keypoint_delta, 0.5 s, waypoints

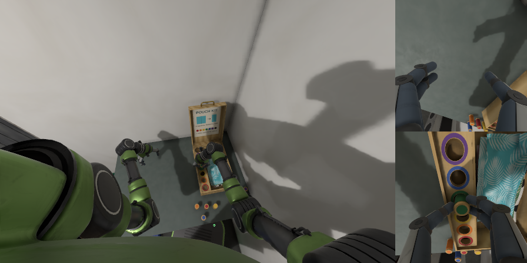R 27 911 351, 0 100 0, 99 0 17, 20, tips 0 -20 145, 12 17 146, -12 18 146. L -315 849 378, 0 100 0, 82 0 57, 89, tips 0 53 146, 12 -53 147, -12 -52 147. Base. Camera 1016, 0 82 58, 100 0 0

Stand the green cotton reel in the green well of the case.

R499502500507501500498500498t500499500i500501500m500501500 L501500499503500502495499498t500500500i500500500m500500500 B500500500
